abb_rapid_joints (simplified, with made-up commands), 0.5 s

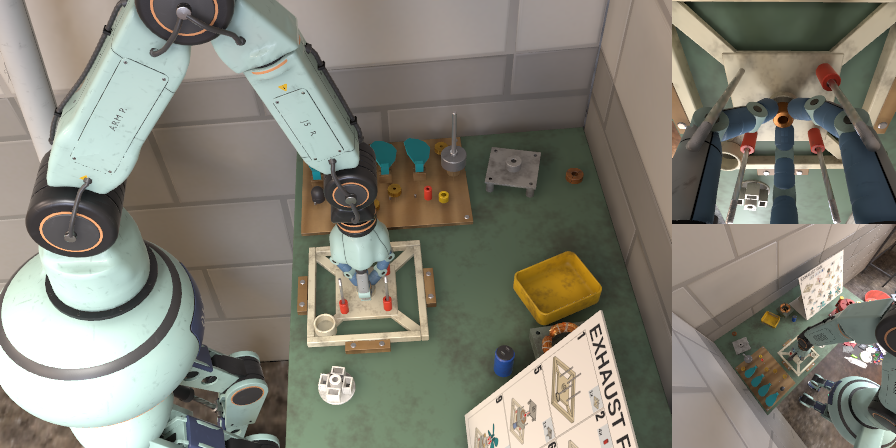R joints 11 23 130 4 18 30, 340 -71 24, 1 -1 -100, 72 -70 1, 13, tips 0 -14 146, 12 6 146, -13 8 146. Torso joints 274. Base. Camera 215 -779 1035, 8 64 -77, 96 -25 -10
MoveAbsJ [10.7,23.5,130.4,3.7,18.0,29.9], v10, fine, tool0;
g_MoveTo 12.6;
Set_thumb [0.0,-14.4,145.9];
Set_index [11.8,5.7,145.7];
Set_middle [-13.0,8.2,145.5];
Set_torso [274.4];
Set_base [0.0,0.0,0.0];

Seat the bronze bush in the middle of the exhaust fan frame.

MoveAbsJ [10.6,22.0,130.4,3.2,19.5,30.5], v20, fine, tool0;
g_MoveTo 16.3;
Set_thumb [0.0,-16.7,145.6];
Set_index [13.1,6.4,145.4];
Set_middle [-14.4,9.8,145.2];
